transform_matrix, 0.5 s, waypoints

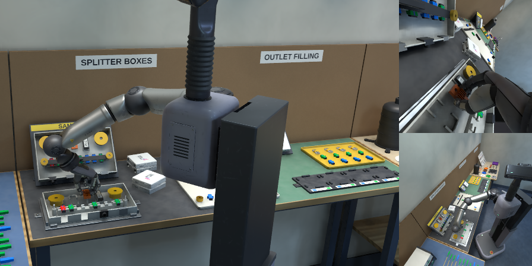R 487 -118 40, 0 0 -100, -66 -75 0, 18, tips 13 24 104, 20 54 105, 5 54 105, -8 36 47. Base. Camera -486 1126 857, 40 -85 -36, -89 -44 6
matrix: 0.749 -0.662 -0.002 0.487 -0.662 -0.749 0.002 -0.118 -0.003 0.000 -1.000 0.040; gripper: 0.018; thumb: 0.013 0.024 0.104; index: 0.020 0.054 0.105; middle: 0.005 0.054 0.105; ring: -0.008 0.036 0.047
base: 0.000 0.000 0.000

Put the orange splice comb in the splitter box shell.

matrix: 0.757 -0.653 -0.020 0.486 -0.652 -0.758 0.020 -0.119 -0.028 -0.002 -1.000 0.034; gripper: 0.003; thumb: 0.014 0.036 0.101; index: 0.019 0.050 0.103; middle: 0.005 0.048 0.103; ring: -0.008 0.035 0.047
base: 0.000 0.000 0.001
